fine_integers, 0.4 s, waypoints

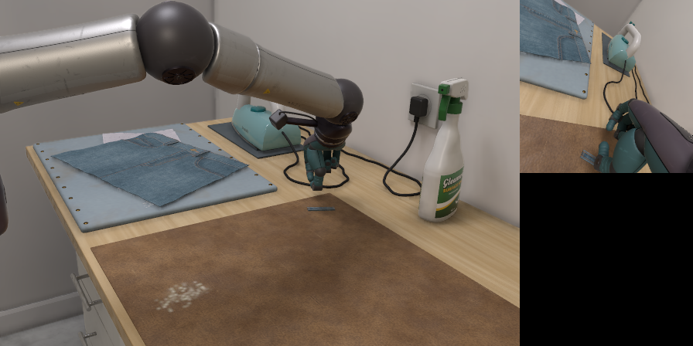R 716 -120 39, 1 1 -100, 60 80 2, 9, tips 18 29 107, 18 64 108, 6 43 74, -10 40 66, -21 39 60. Camera -77 -815 487, 63 68 -37, 74 -68 1
71600,-12031,3918,9935,29701,215,943,1802,2927,10669,1780,6413,10817,637,4326,7405,-976,4020,6586,-2134,3891,5952

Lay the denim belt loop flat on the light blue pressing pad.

70582,-16055,1900,10016,29672,131,1008,1805,2919,10670,1788,6405,10792,630,4318,7342,-979,4022,6577,-2110,3892,5876
